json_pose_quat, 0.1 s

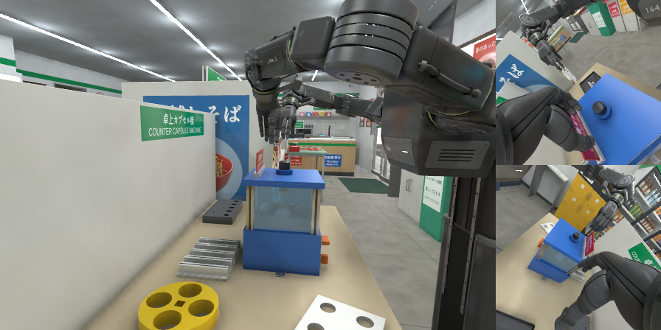R 413 -250 1106, 0 0 -100, 26 97 0, 81, tips 13 -11 103, 20 89 104, 5 90 105, -8 33 55, -18 32 50. L 455 50 1108, 0 0 -100, 8 100 0, 46, tips 13 -10 104, 18 -69 105, 3 -69 105, -10 -69 102, -23 -71 92. Base. Camera 414 775 1142, 15 -98 -14, -99 -15 1
{"right": {"position": [0.413, -0.250, 1.106], "rotation": [0.000, 0.131, 0.991, 0.002], "gripper": 0.081, "thumb": [0.013, -0.011, 0.103], "index": [0.020, 0.089, 0.104], "middle": [0.005, 0.090, 0.105], "ring": [-0.008, 0.033, 0.055], "little": [-0.018, 0.032, 0.050]}, "left": {"position": [0.455, 0.050, 1.108], "rotation": [0.000, -0.041, -0.999, -0.002], "gripper": 0.046, "thumb": [0.013, -0.010, 0.104], "index": [0.018, -0.069, 0.105], "middle": [0.003, -0.069, 0.105], "ring": [-0.010, -0.069, 0.102], "little": [-0.023, -0.071, 0.092]}, "base": [0.000, 0.000, 0.000]}

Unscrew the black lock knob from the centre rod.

{"right": {"thumb": [0.013, -0.010, 0.103], "ring": [-0.009, 0.034, 0.055], "little": [-0.017, 0.032, 0.050]}, "left": {"position": [0.439, 0.026, 1.107], "rotation": [0.000, -0.193, -0.981, 0.000], "gripper": 0.047, "little": [-0.023, -0.072, 0.092]}}
